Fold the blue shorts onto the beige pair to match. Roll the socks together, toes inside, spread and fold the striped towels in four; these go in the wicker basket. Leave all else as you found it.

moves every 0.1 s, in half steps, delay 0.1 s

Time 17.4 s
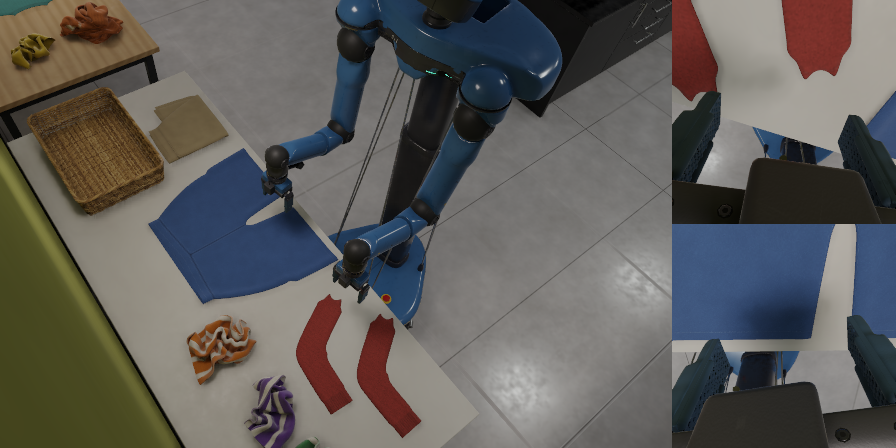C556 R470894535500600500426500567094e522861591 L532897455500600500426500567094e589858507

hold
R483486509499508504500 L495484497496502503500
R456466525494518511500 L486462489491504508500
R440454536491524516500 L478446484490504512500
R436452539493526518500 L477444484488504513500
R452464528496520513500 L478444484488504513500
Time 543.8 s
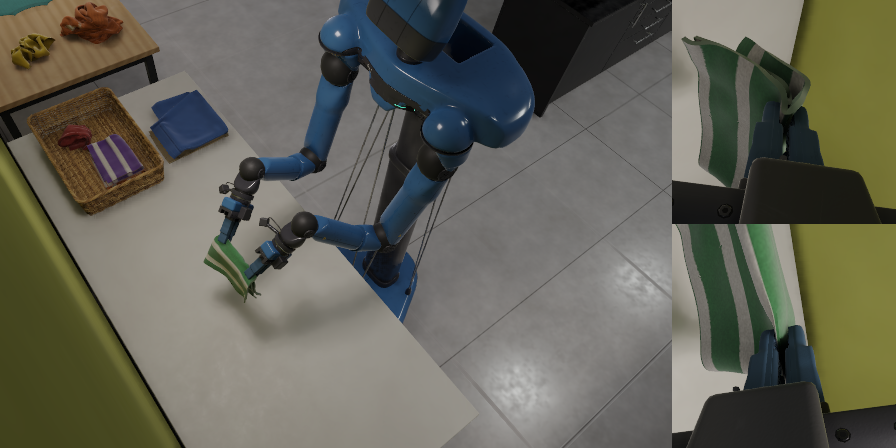C556 R434862473468562429448426458009e497869565 L455864446435567464447426458008e556869489

B500474500
B499470500
B499466500
B500462500
L498498502 B500459499
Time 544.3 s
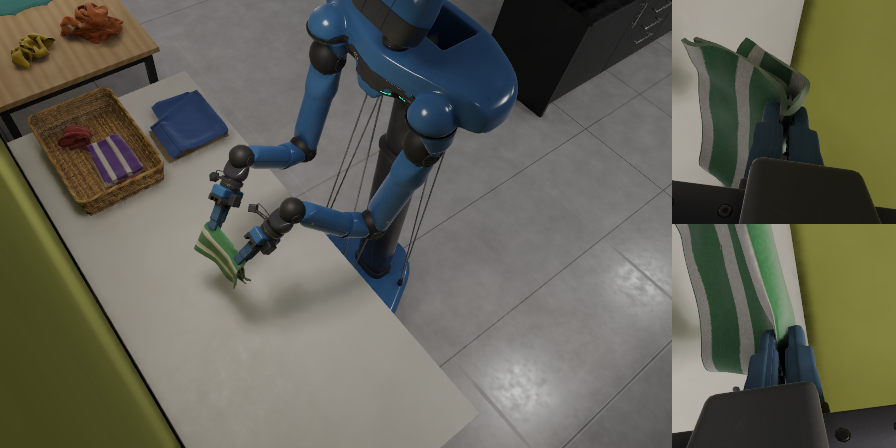C556 R424863485468562429448426459009e488869577 L446864458435567464447426458008e547869501

B499455499
B499452500
B500449500
B500447500
B500444500
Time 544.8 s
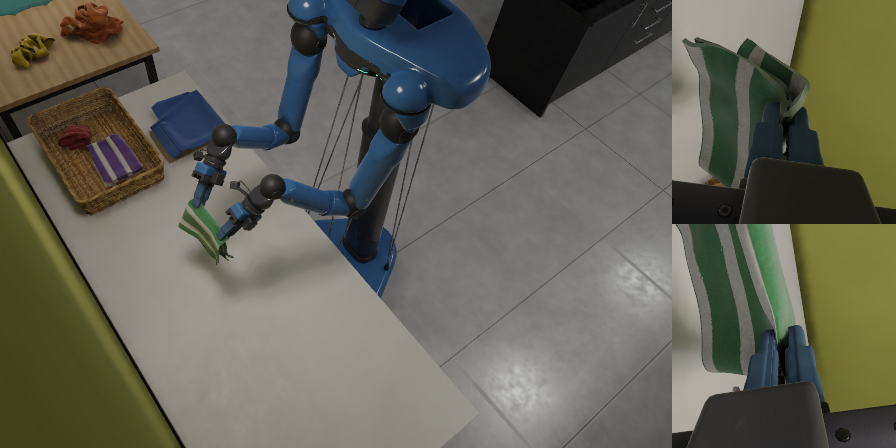C556 R408863506468562429447426459009e473869597 L430864479435567464447426459008e531869522

B499442500
B499441499
B499440499
B500438500
B500437500
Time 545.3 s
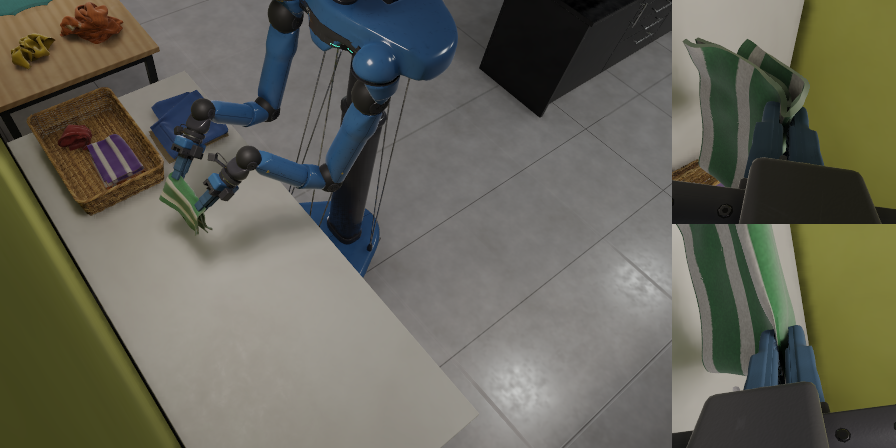C556 R389863532467562429447426459009e453869623 L410864505435567464447426459008e511869547

B499437500
B499437500
B500438499
B500439499
B499439500
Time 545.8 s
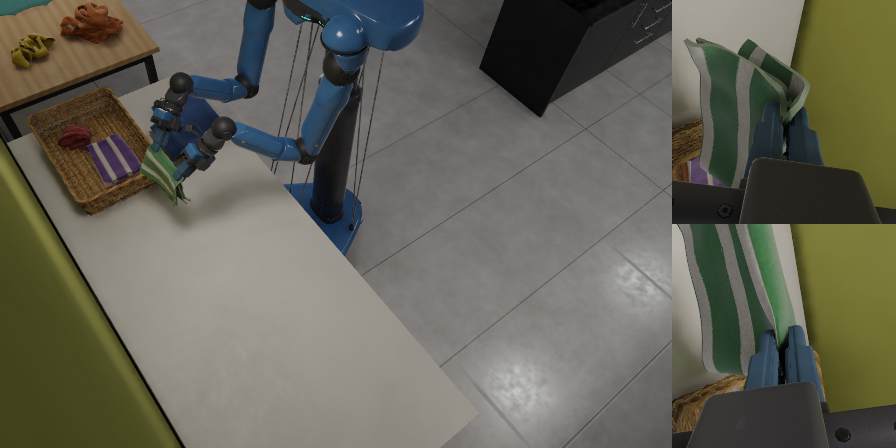C556 R367863560467562429447426459009e432869651 L388864533435567464447426459008e490869575

B499440500
B499442500
B500444500
B500447499
B499449499
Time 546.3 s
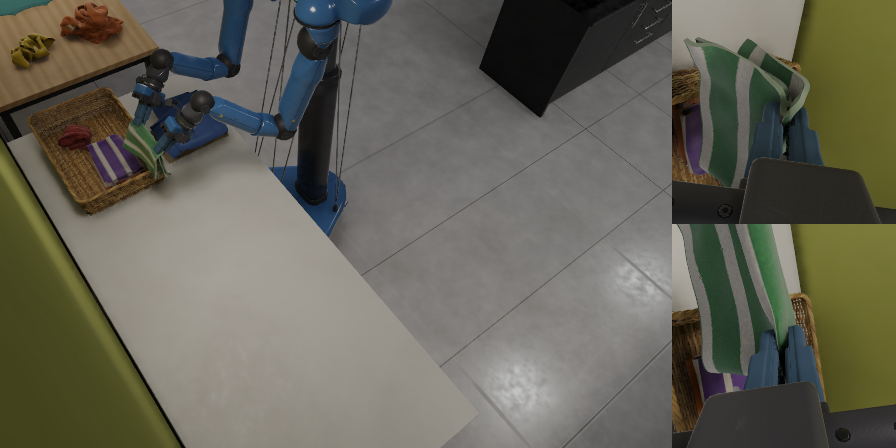C556 R347863586467562429447426459009e412869677 L368864559435567464447426459008e470869601

L502500498500500502500 B499452500
B500455500
B500459500
B499462500
B500466500
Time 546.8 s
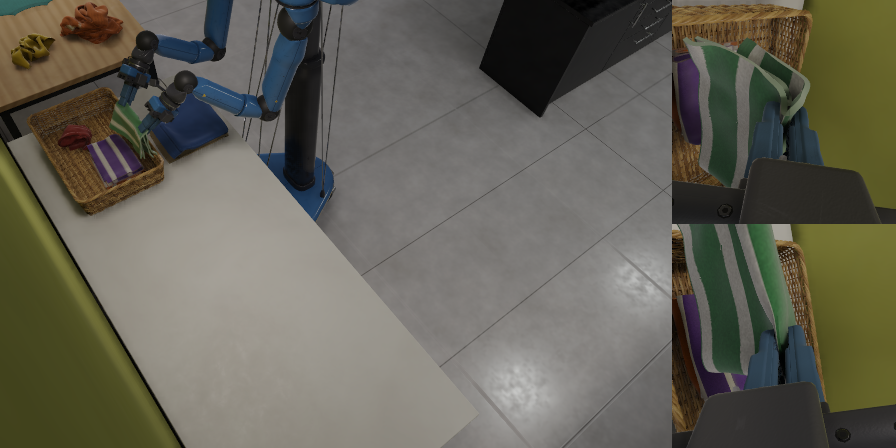C556 R331863607467562429447426459009e396869698 L352864580434566464447426459008e454869622

B500470500
B500474500
B499478500
B500482500
B500487499
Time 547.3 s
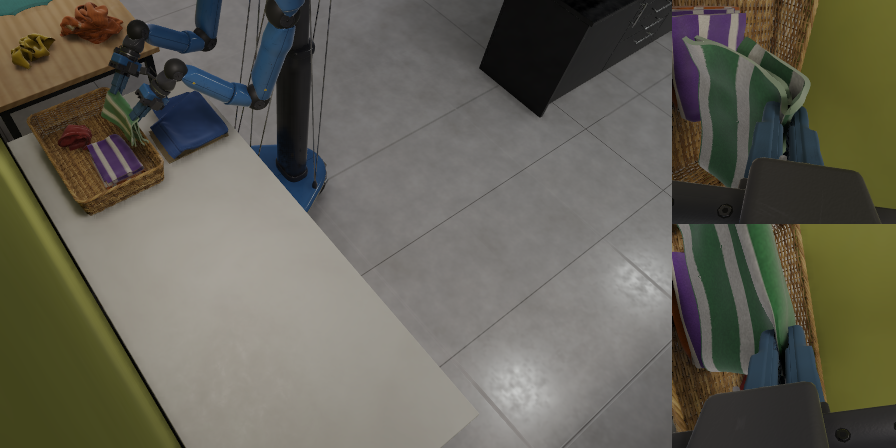C556 R321863620467562429447426459009e386869711 L342864593434567464447426459008e444869635

B500492499
hold
hold
hold
hold
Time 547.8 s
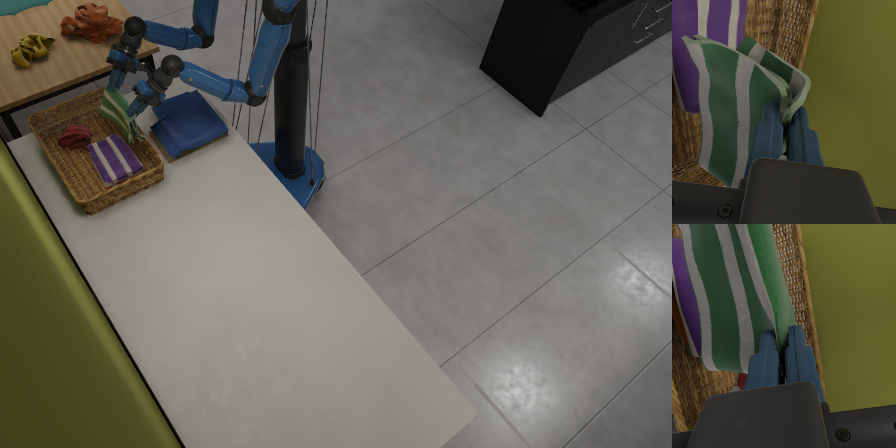C556 R319863623467562429447426459009e384869714 L340864596434566465447426459008e442869638

hold
hold
R484502491498500502500 L484502491498500502500
R467504478 L467504476
R450508463497500505500 L450508461497498505500
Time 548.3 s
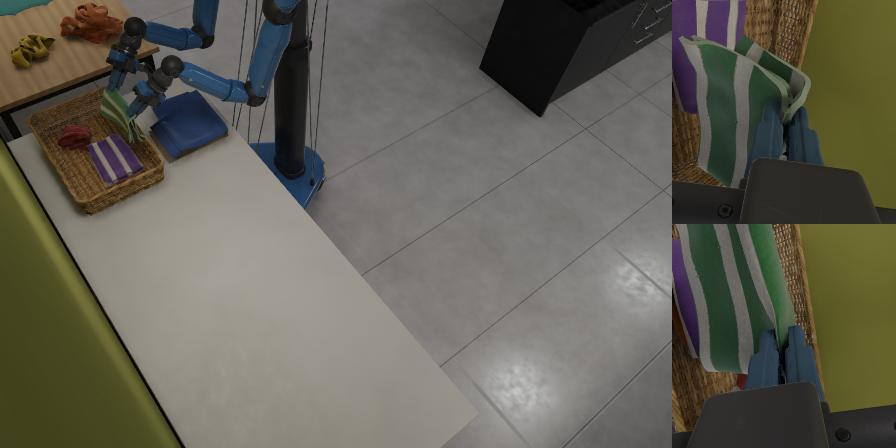C556 R318863622467562429448425459009e383869713 L339864595434566464447425460008e441869638

R435510451495500507500 L436510453495498507500
R429512449495500507500 L429512451495500507500
R427510451495500507500 L429510451493500507500
R430512455493500507500 L432512452494500509500
R434514456493500507500 L436514453496500509500
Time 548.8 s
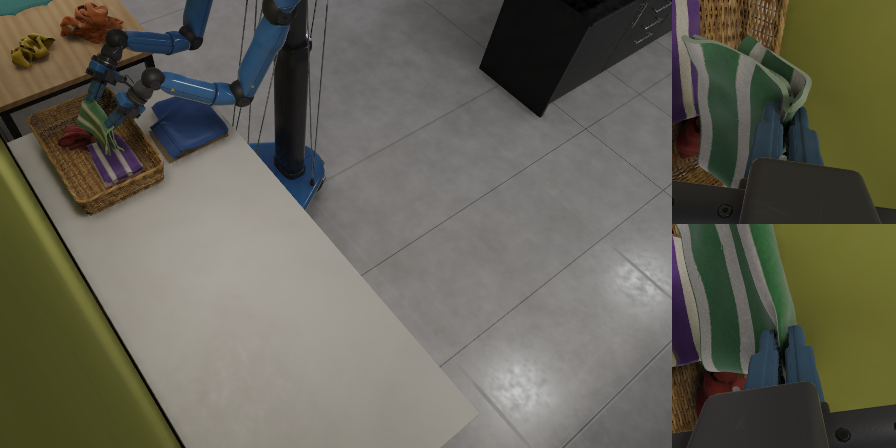C556 R300866610464558427451422462009e373864705 L321867583431562462451422462008e430864632

R441526459495500507500 L443526456495500507500
R448538461497500507500 L447538459495498505500
R452554464 L454552464
R459564469498500502500 L459564469498500502500
R462568473498500502500 L464570470
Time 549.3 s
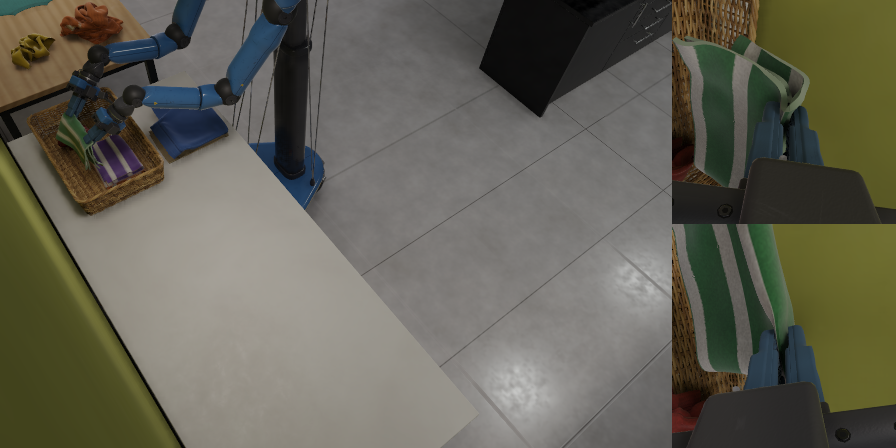C556 R284875598462554425455418464009e364857697 L305876571429557459455418465008e419857626

R464568474 L466568472498500502500
R471556479498502502500 L473556479
R483540487 L485540487
R500526500502500498500 L502526500502500500500
R519518513507500493500 L519518515505500495500
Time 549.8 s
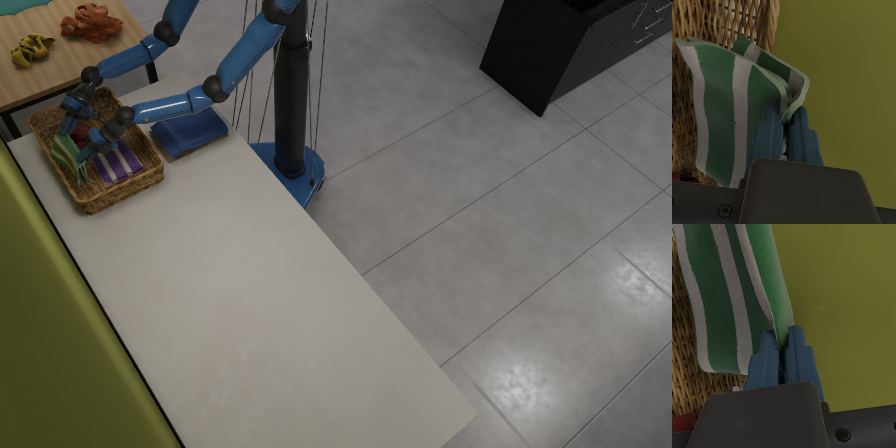C556 R276892592461552424456417466009e356850691 L296893565428556459455418465008e411850622

R534520526510500490500 L532520526508500488500
R541528533511500486500 L541528533513500483500
R541532535513500483500 L543530534515500483500
R541532533515500481500 L541532533515500481500
R541532531517500480500 L539534531516500478500
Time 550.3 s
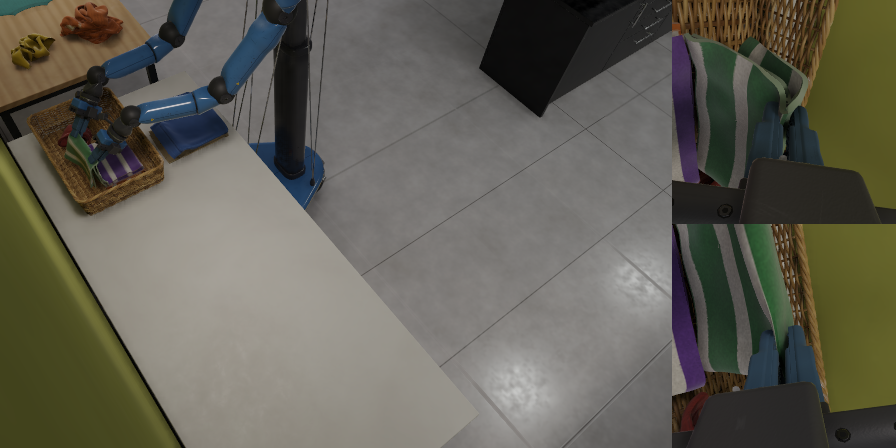C556 R284899598468563429447426459009e361855694 L305900571435567465447427458008e416855624

R538530529518500478500 L538532529518500478500
R536530530520500476500 L538530529518500476500
R534528528520498476500 L536528528520500476500
R534526528519498474500 L534526526522500475500
R534526526521500473500 L533526524519500474500
